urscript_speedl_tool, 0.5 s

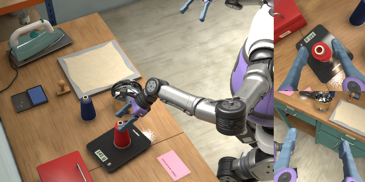R 198 1229 1670, -53 59 -61, -69 11 71, 100. L -113 1325 1135, -67 73 -10, -15 0 99, 58. Camera 1471, -3 71 70, 100 4 0

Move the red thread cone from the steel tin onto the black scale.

speedl(in_tool([0.000, 0.000, 0.000, 0.00, 0.00, 0.00]), a=5) # right
rq_move(0) # right
speedl(in_tool([0.010, -0.001, -0.146, 0.00, 0.00, 0.00]), a=5) # left
rq_move(108) # left
